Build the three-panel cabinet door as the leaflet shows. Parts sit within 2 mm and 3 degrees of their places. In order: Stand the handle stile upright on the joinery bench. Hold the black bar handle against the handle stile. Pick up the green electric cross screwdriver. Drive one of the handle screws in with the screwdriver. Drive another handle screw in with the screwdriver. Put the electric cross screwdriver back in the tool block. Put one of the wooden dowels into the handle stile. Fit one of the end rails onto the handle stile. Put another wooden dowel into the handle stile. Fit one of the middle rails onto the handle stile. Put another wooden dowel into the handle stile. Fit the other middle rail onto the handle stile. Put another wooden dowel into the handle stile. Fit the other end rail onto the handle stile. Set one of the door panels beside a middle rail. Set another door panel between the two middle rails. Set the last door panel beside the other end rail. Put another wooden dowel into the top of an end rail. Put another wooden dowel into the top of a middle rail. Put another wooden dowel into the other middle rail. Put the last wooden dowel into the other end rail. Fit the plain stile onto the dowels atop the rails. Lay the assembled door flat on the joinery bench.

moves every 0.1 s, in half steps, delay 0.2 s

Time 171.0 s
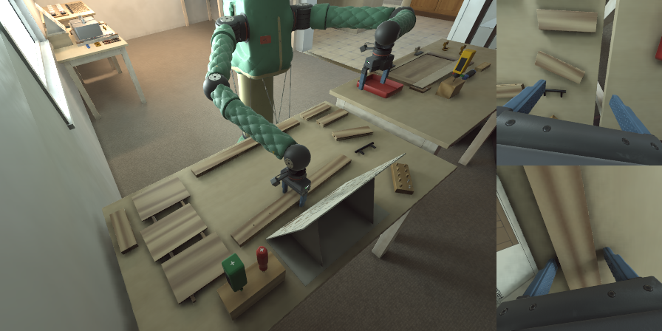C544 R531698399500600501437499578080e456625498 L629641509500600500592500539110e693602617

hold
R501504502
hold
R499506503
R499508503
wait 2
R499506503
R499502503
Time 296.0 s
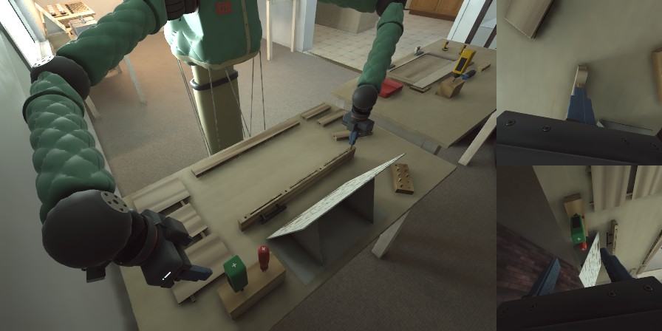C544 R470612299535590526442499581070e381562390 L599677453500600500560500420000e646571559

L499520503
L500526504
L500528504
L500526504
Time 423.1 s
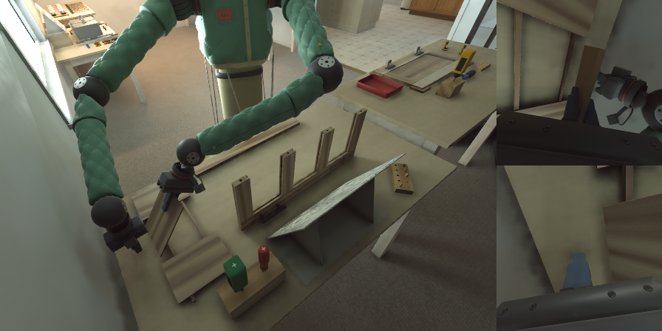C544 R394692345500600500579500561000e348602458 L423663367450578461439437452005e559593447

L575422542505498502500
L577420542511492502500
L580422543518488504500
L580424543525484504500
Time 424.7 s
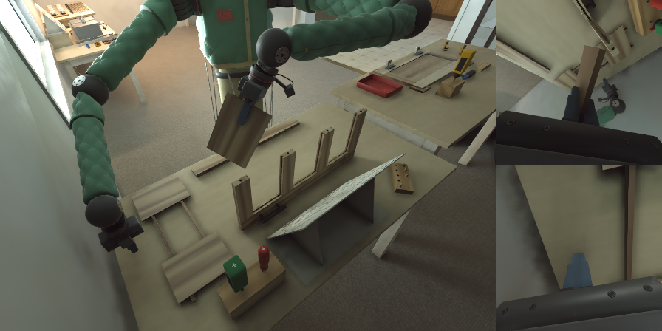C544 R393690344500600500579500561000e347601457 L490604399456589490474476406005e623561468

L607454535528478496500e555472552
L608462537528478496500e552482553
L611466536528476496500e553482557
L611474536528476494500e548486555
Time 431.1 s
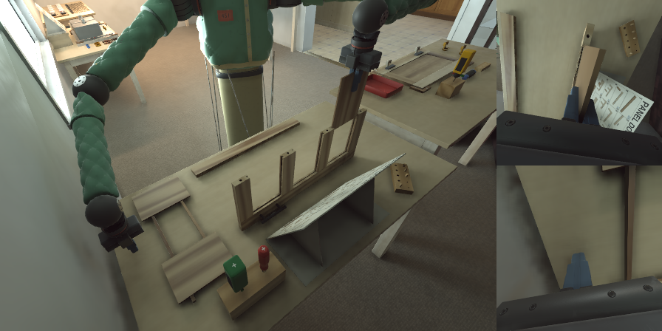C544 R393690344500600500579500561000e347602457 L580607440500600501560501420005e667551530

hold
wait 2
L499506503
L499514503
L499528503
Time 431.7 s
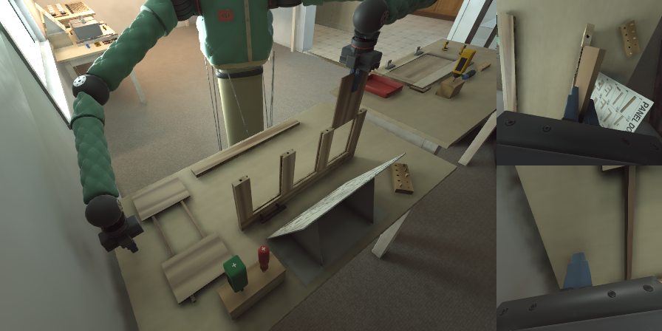C544 R393690344500600500579500561000e347602457 L580607440499600500560501420005e667551531

L499542503
L499558503
L499568503
L499578503e496520489
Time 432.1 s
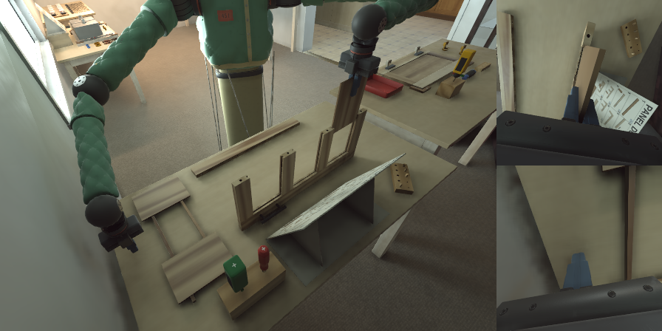C544 R393690344500600500579500561000e347602457 L580612440500600500560501420005e667553531

L499580503e496522489
L499582503e496524489
L498584505e495524487
L499580503
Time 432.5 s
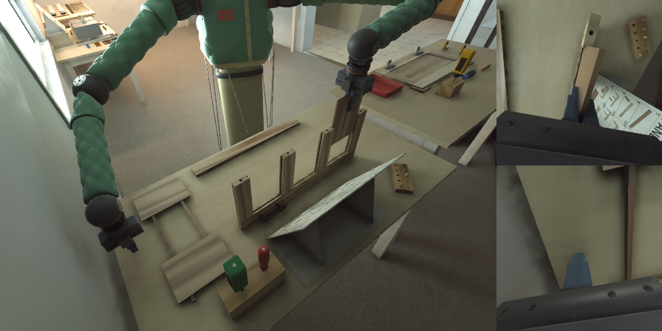C544 R393690344500600500579500561000e348601457 L580627439500600500560501420005e667557530

L499574503
L499560503
L500546504
L500528504
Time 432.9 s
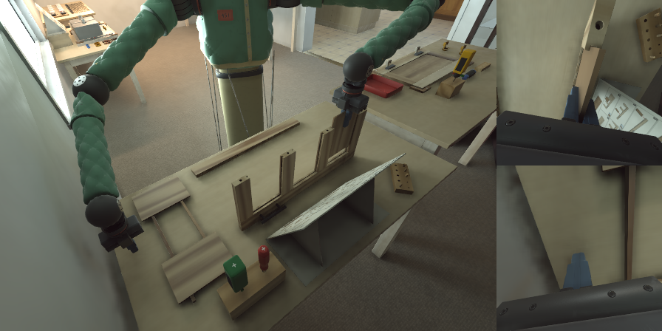C544 R393690344500600500579500561000e347601457 L580644440500600501560501420005e666562528

L498516505
L499506503
L500504500
L500504500
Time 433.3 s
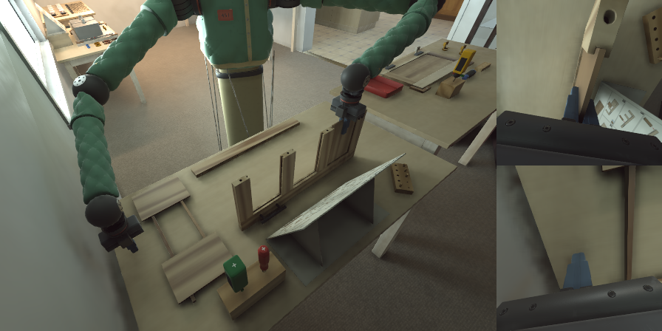C544 R393690344500600500579500561000e347601457 L580651440500600500560500420005e665565527

L499508503
hold
hold
hold
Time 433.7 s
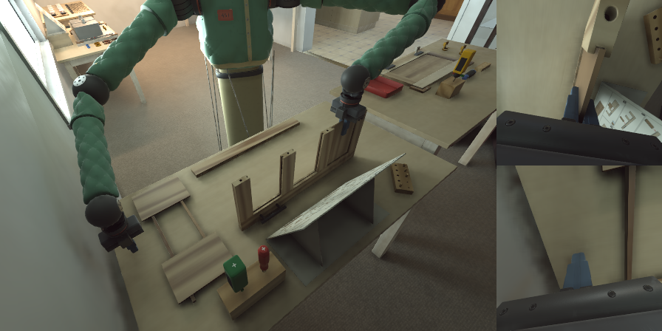C544 R393690344500600500579500561000e347601457 L580652440500600500560501420005e665565527

L499500503500500500500
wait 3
L498500501500500500525
hold
hold
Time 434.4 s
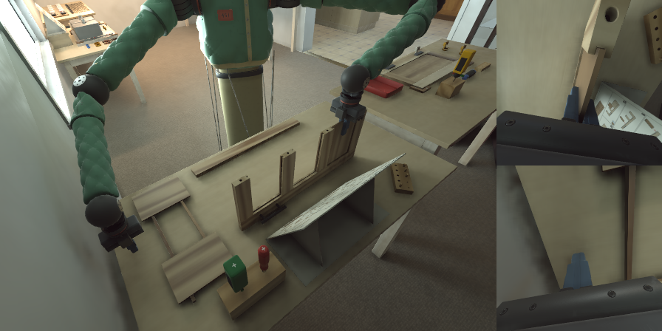C544 R393690344500600500579500561000e347601457 L580652440500600500560500420005e665565527

hold
L501502502
hold
L499498503
L499488503
L499472503
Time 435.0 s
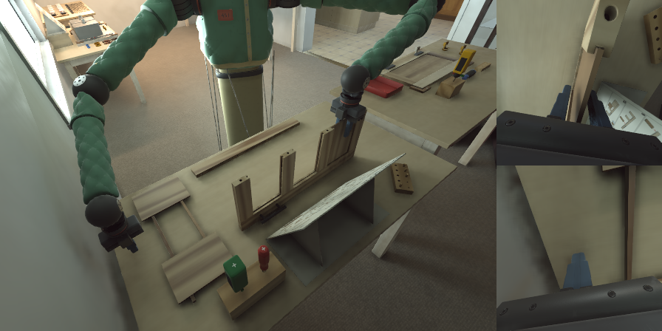C544 R393690344500600500579500561000e347601457 L580652440500600500560500420030e665565527

L500452504
L499436503
L499430503
L499438503
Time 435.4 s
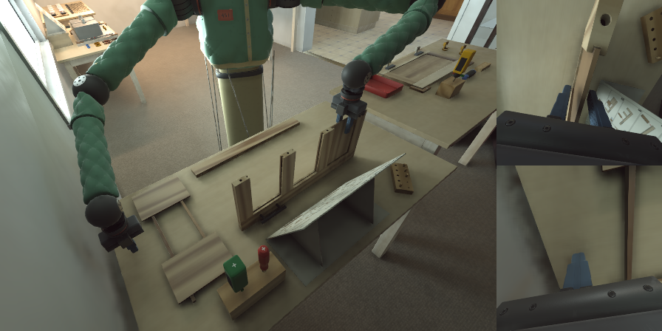C544 R393690344500600500579500561000e347601457 L580646440499600500560501420030e666563528

L501454502
L501470502e498488494
Le497492492
hold
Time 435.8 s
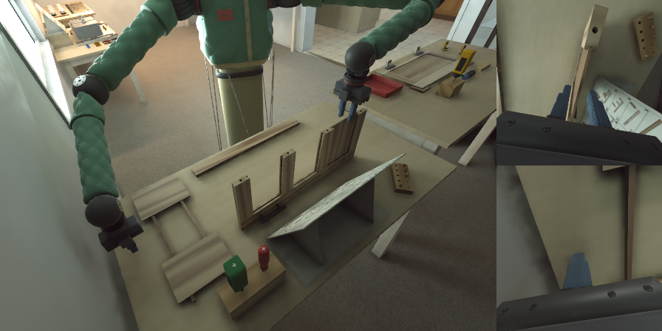C544 R393690344500600500579500561000e347601457 L580634440499600500560500420030e667560530

hold
hold
R495498515 L484494502500504500504
R488496532500502500500 L463488499500508500500
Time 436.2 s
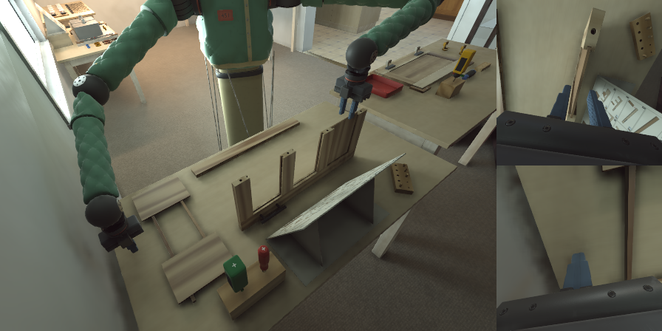C544 R393690344500600500579500561000e347601457 L580632440500600500560500420030e667559530

R477496558 L435476496500516500500
R470496579502502499500 L412470494500522500500
R461498596502502499500e422488561 L395468492500528500500e460492408
R458496601e422482565 L388474490499530498500e452490400
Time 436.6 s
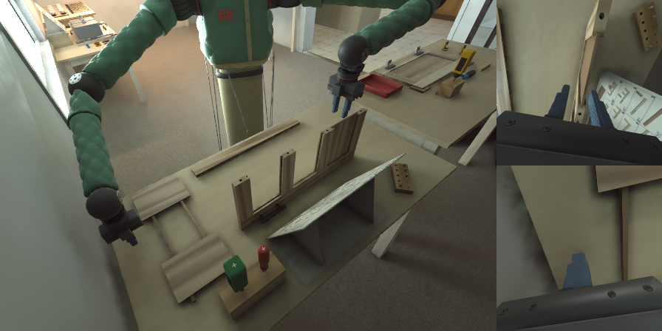C544 R390689352499600500580501560000e341601461 L571629439499600500553501415034e665559525

R455492602500502500500 L384482492500530500500e445496399
R452490601500504500500 L382492492500530500500e438504397
R453488592 L386504491500530500500e433510399
R457492584502502499500 L388514490498532501500e430510404
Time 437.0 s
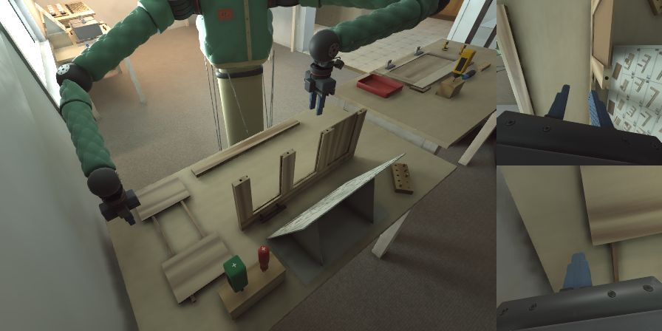C544 R382687372499600500581501559000e324597475 L548624437500600501535501406034e656557506

R468492563 L390524492498532501500e426512408
R479496542499502498500 L391534493500530500500
R491500521 L393544493501530502500
R497502510 L397550493501530502500
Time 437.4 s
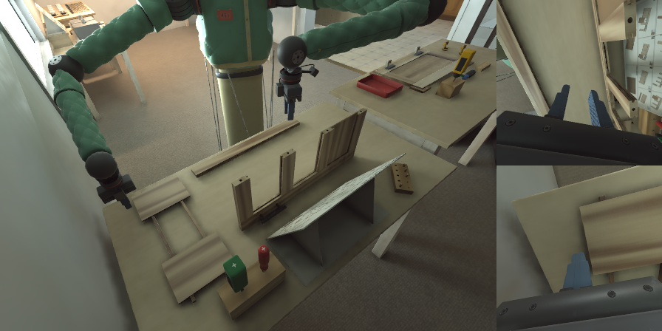C544 R374686387500600500582500558000e312593489 L525627435501600500513500401034e642559486

L401556492498530501500e416528429
L402562494498532501500
L404566493498532501500
L408570493500532500500
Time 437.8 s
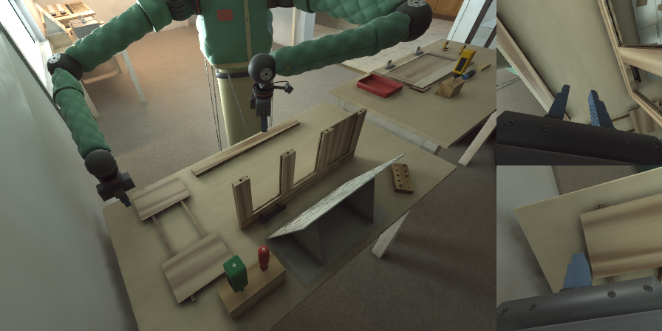C544 R373686389500600500582500557000e310592491 L503638433500600500491500400034e625565470

L411574495500532500500
L412572494498530501500
L411574495499530503500e409542461
L411570495499530503500e408534464
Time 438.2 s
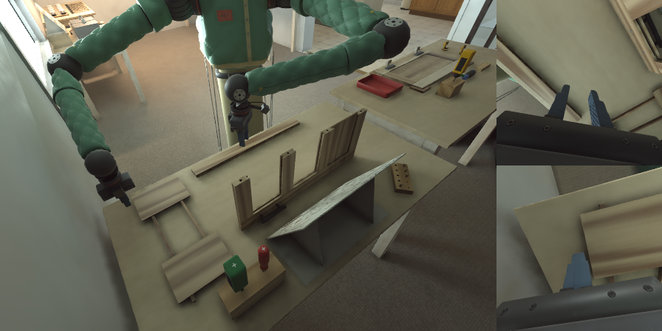C544 R373686389500600500582500557000e310592491 L484652431501600501468501405034e606573458

L408568493498530501500
L405564492498532501500
L399556493500532500500
L399550493500530500500
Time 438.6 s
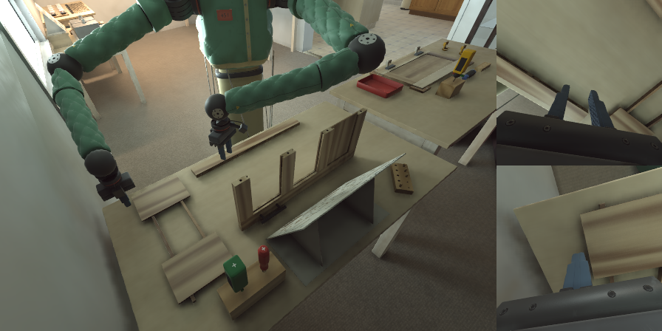C544 R373686389500600500582500557000e310592491 L465666429500600500449500414034e588581451

L395544492498530501500
L395542492499532503500e387524484
L401542492499530503500e394522490
L412542492498526501500e401524496
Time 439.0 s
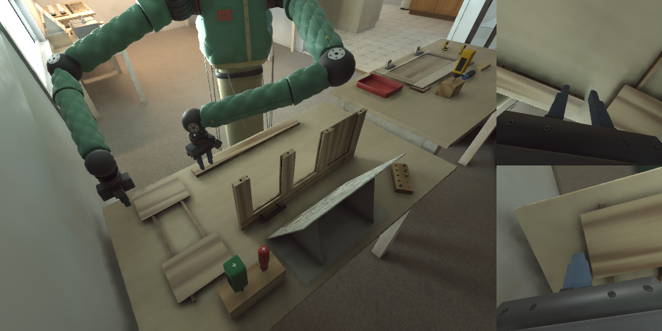C544 R373686389500600500582500557000e310592491 L443677427501600500431501428034e565588446

L432538495498520501500e422524501
L459526498498514501500
L481514501
hold
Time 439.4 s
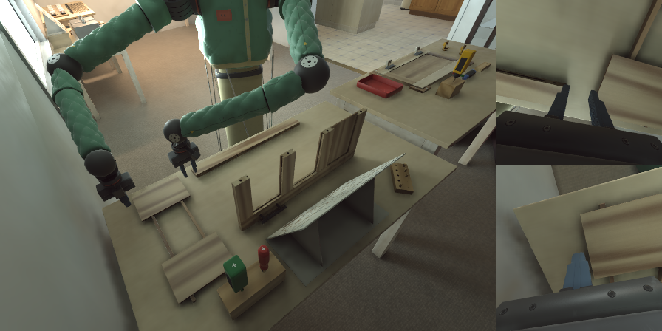C544 R373686389500600500582500557000e310592491 L426685425501600500419501441034e546593445

hold
hold
hold
hold
R504500500 L504498500
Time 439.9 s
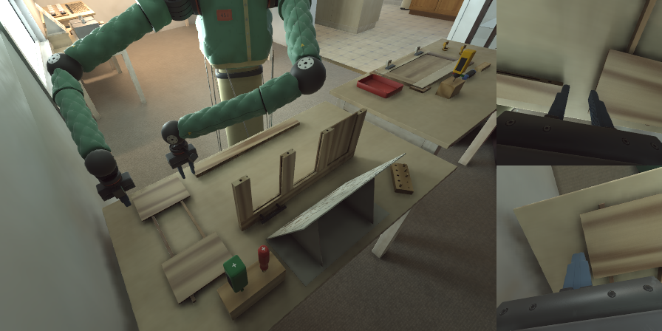C544 R373686389500600500582500557000e310592491 L424686425500600500418500442034e543594445

hold
hold
hold
R503504501 L501510502
R504512500 L502520499
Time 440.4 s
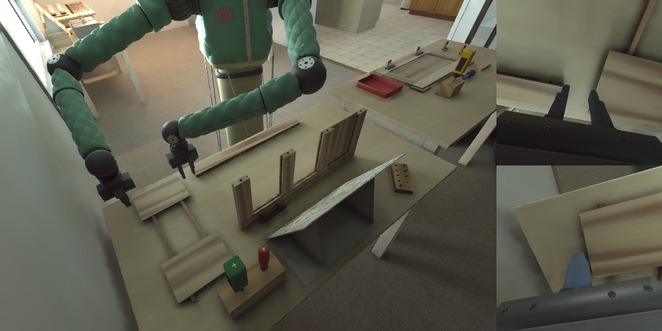C544 R373686389500600500582500557000e310592491 L425685425500600500418500442034e544593445

R506524498 L501530497
R506530498 L500534494
R506530498 L499532496
R506526500 L497524499
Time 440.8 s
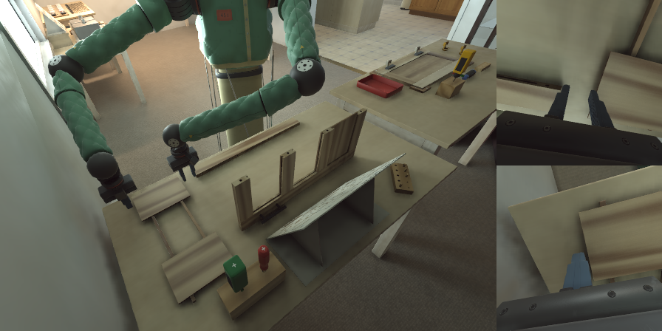C544 R373689388500600500582500557000e311593490 L425690424500600500418500442034e543595446

R506518504 L494514496
R506510504 L493508494
R504504505 L494502496
R506502504 L495500498
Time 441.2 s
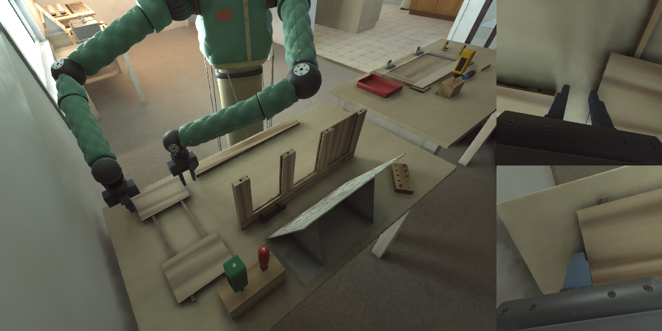C544 R374694388500600500582500557000e312596489 L423694423500600500418500442034e541599447

hold
L498500501501500502500
hold
hold
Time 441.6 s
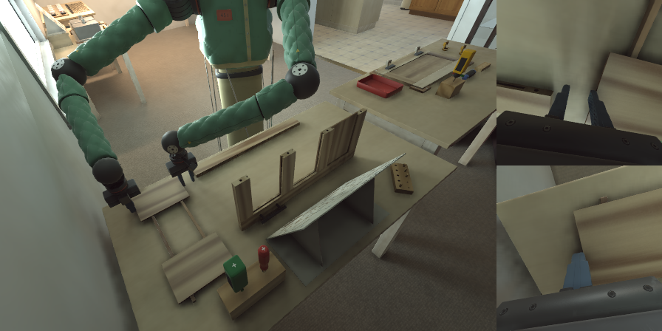C544 R375694388500600500582500557000e313596489 L423694422501600500418500442033e539599447

R505502502502498499500 L500492500496500506500
L498482501492500512500
L497466499487500517500e535486496
R504498505500500500500 L495456498483500523500e545484496
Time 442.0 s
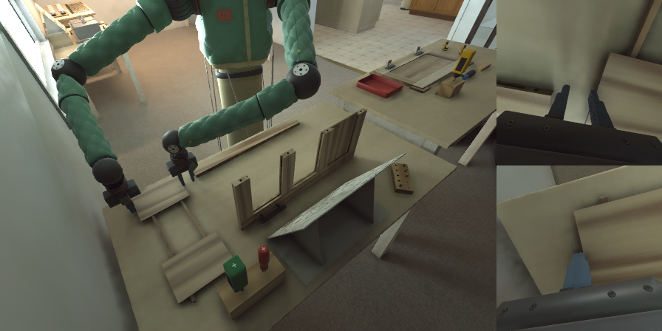C544 R375695388500600500582500558000e313596489 L423694422498600499418498442033e540599447

L492446495479500529500e552486498
L489446493479500531500
R505504502 L485450488479500531500
R505508502 L480458486479500531500
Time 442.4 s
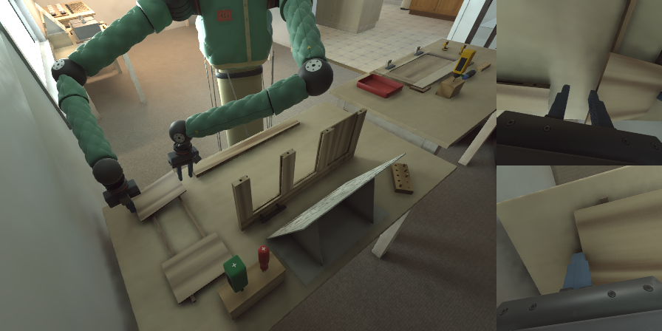C544 R375695388500600500582500558000e313596489 L422685422482598487420478444033e550596446

R505512502 L477462485479500531500
R505510502 L473462484478500532500
R505508502 L470462481478500532500
L466462478479500529500
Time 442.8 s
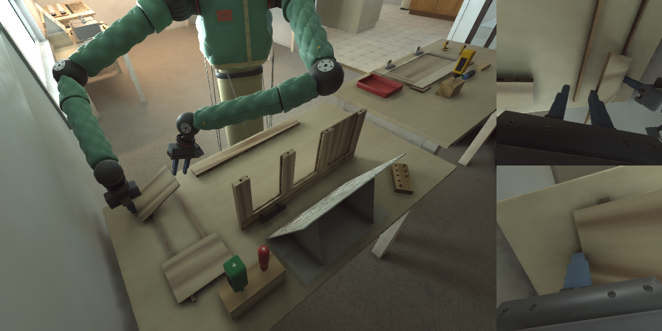C544 R375697388500600500582500558000e313597489 L418676418462589474427454448033e559597448

R505500502 L465464475479500529500
L462466473479500529500
L460468472481500528500
L460472472481500528500
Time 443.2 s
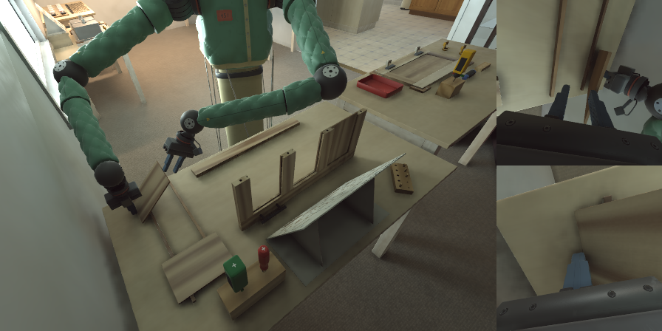C544 R374698388499600500582500557000e313598489 L411668414445575462439433457034e563603451

L466480476485500523500
L472486483487498517500
L483490489485498518500
L495494498484500521500
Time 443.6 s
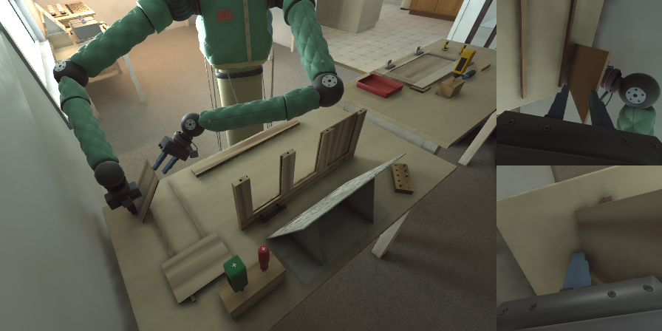C544 R374698388499600500582500557000e314598489 L404662409433558454452419466034e564613455

L501494502483500523500
L503490503483500523500
L503494503488498515500
hold
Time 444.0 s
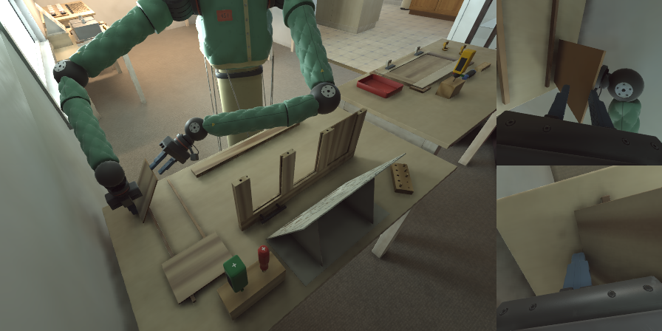C544 R375698388500600500582500558000e314598489 L402660408426543448465410475034e565625462

L496504501503500497500
L495510498507500491500
L492512495508500488500
L493516494510500486500
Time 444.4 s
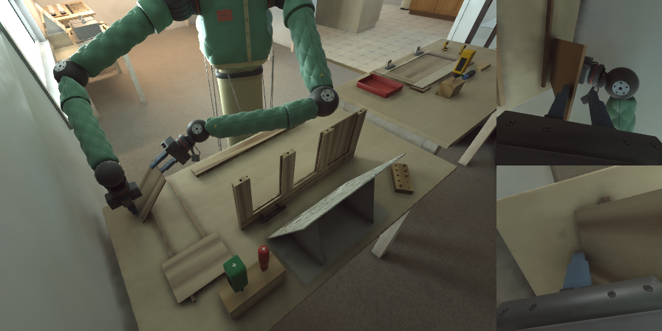C544 R375698388500600500582500558000e314598489 L402660408425540447467408477034e565631467

L497510497507500489500e483456470
hold
hold
L501502504
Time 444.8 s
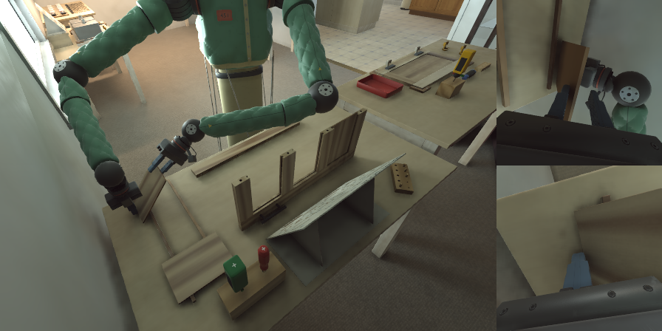C544 R375698388500600500582500558000e314598489 L400662406429549450460413472034e562623460

hold
hold
L501500502
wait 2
L498504501503500497500
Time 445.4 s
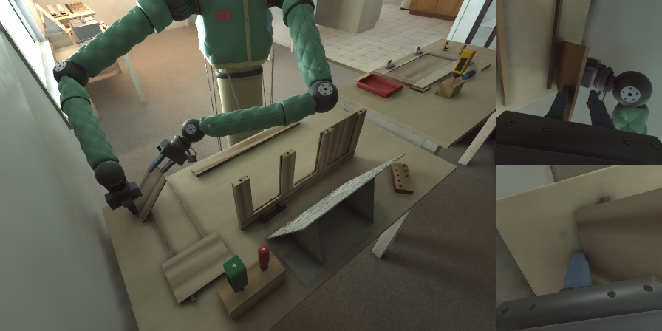C544 R375698388500600500582500558000e314598489 L400663406429549450460413472034e562622460

L496508500506500493500
L492514496510500486500
L489520493512500481500
L484522491515500477500
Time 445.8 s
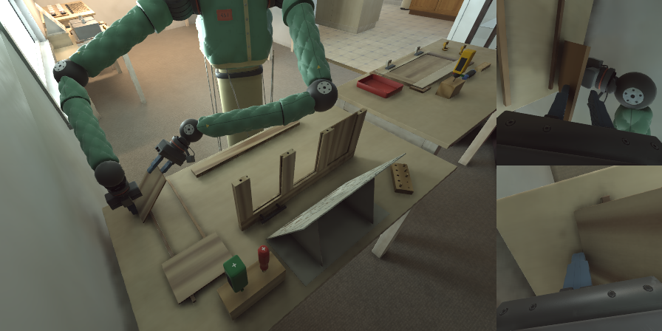C544 R375698388500600500582500558000e314598489 L399664406430553451457415469034e560620459

L484524491519500476500
L486522492519500476500
L491520493515500477500
L492516496511500483500
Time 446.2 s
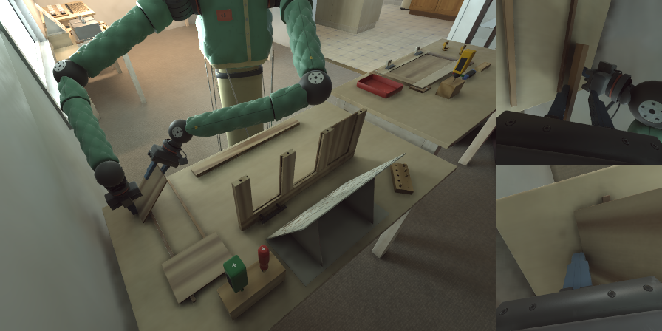C544 R375698388500600500582500558000e314598489 L396669404440568458445427460034e552608451

L495510498508500488500
hold
hold
hold
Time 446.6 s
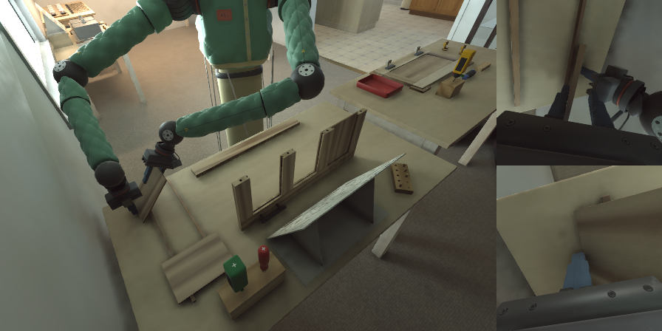C544 R375698388500600500582500558000e314598489 L394671402448577464437437455034e543600447

hold
L501500504500500500466
hold
hold
L501500502
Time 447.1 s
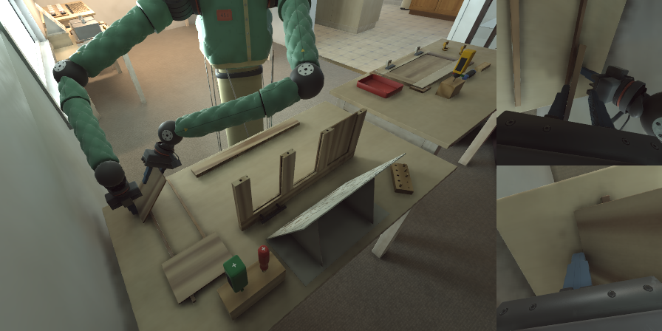C544 R375698388500600500582500558000e314597489 L394672403448578464437437455023e543599447

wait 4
R501498502 L501500504
R497492499 L507494506
R492484495 L512486510
R484474491 L526468514502498499500
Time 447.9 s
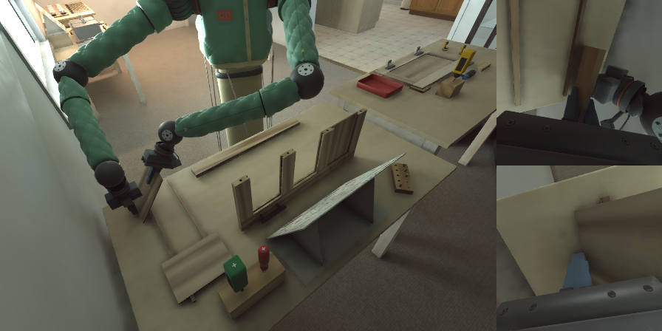C544 R375697388500600500582500558000e314597489 L394671403448577464437437455005e543599447

R481466488 L542454521504492499500
R481468488 L560440525508484497500e548468493
R486478492 L572434527511478496500e556466494
L582432525514472497500e561466497
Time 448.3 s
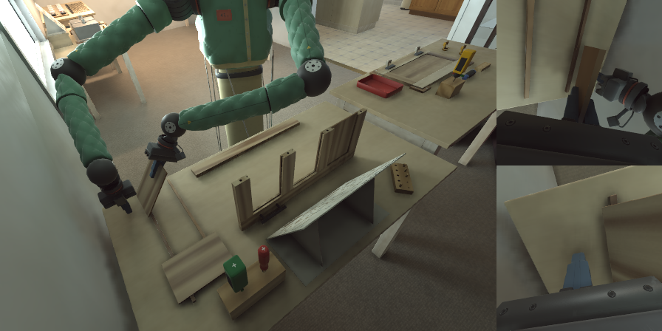C544 R371692386500600500582500558000e312595489 L401664406451579463438439451005e548596446

R498496501 L591430526514468497500
L594432525513466495500
L596434522513466495500
L597434520513466495500
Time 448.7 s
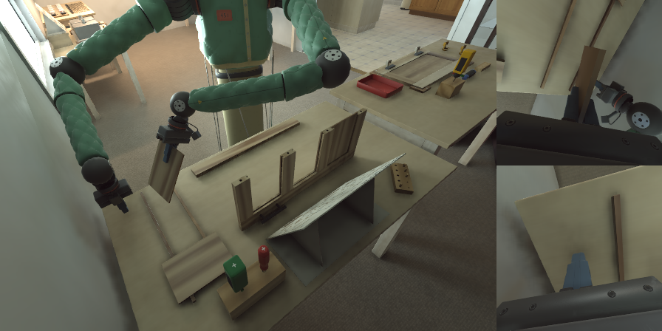C544 R370690385500600500582500558000e312594489 L417650411460583462448445434005e562589446

L601436518511464496500
L601438518509464497500e564464511
L602440516508464497500e564462512
L604440515507464495500
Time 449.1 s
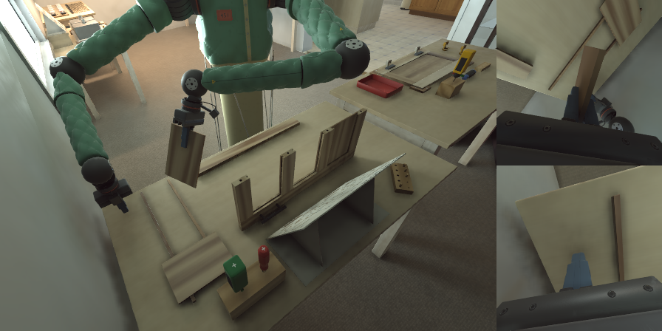C544 R370690385500600500582500558000e312594489 L437637415472588461465453419005e576583447

L604442515507464495500
L607442514505464496500
L607444514503464497500
L607448512503464497500e565466527
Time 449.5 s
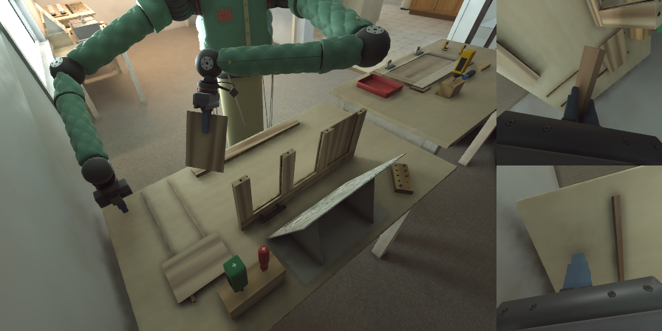C544 R370690385500600500582500558000e312594489 L458625418485590460485458411005e590576451

L609446511501462497500e564466530
L609450511500462496500e565468531
L609452511499462496500e566472535
L612450510499462496500e568466539
